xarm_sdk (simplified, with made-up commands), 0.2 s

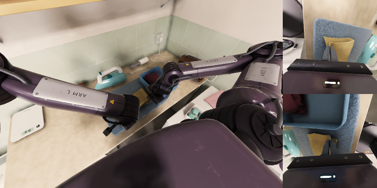R 391 -241 962, 36 7 -93, -91 -19 -37, 4. L 343 -33 962, 37 7 -93, 91 19 37, 3. Base. Camera 119 -37 1492, 51 -27 -82, -47 -88 0
right.set_servo_cartesian([390.6, -241.5, 962.4, -158.1, 0.0, -78.4])
right.set_gripper_position(29)
left.set_servo_cartesian([342.6, -32.5, 962.2, 158.0, 0.4, 101.5])
left.set_gripper_position(20)
base.move(0.0, 0.0, 0.0)

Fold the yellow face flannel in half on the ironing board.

right.set_servo_cartesian([391.0, -241.6, 965.4, -158.0, 0.0, -78.4])
right.set_gripper_position(177)
left.set_servo_cartesian([343.1, -32.6, 965.4, 157.9, 0.3, 101.5])
left.set_gripper_position(197)
base.move(0.1, 0.0, 0.0)
